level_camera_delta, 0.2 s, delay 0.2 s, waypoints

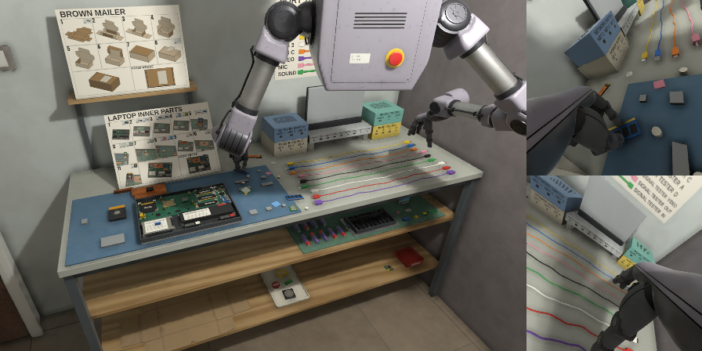R 639 642 1360, 0 100 0, -27 0 96, 96, tips 15 -12 123, 26 105 124, 5 106 125, -16 106 122, -40 102 103. L -96 791 1380, 0 100 -1, -46 -1 -89, 3, tips 15 -34 124, 22 -61 125, 5 -44 72, -11 -40 64, -27 -38 57. Base. Camera 814, 0 52 86, 100 0 0

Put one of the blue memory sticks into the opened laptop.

R500499500500500500500t500500500i500500500m500500500r500500500 L500490500500500500497t501487495i499511496m500500495r500500495l500500498 B500500500
